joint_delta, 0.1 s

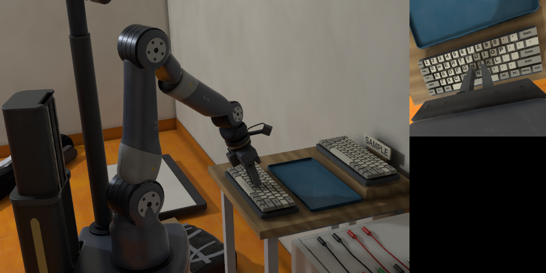R joints -42 15 113 -14 34 32, 364 233 45, 32 11 -94, 33 -94 1, 18. Torso joints 373. Camera 300 -1347 816, -4 93 -37, 100 2 -6

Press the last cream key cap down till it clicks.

R501494498503508495500
